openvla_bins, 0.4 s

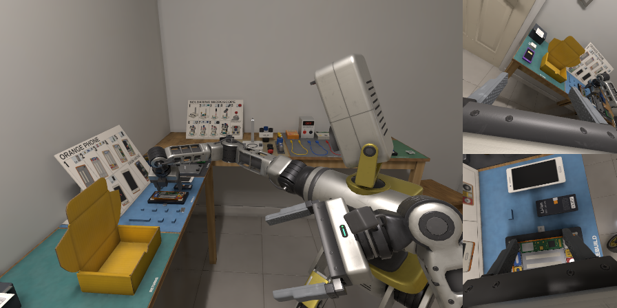R -262 143 1092, 2 63 77, 100 -1 -3, 79. L 74 157 408, -88 34 35, 0 -71 70, 110. Camera 1322, -2 -94 -34

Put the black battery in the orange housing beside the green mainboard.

137 119 138 144 50 104 107 128 128 128 128 128 128 255
